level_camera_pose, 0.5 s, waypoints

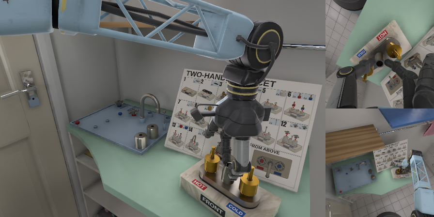R 159 318 385, 0 100 1, 1 -1 100, 26, tips 0 -26 176, 30 122 160, 0 23 178, -30 125 157. Camera 1250, 0 40 92, 100 1 0
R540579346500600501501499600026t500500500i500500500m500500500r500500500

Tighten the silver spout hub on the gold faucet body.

R540580347500600501555499584007t500506498i500495503m500491498r500487510
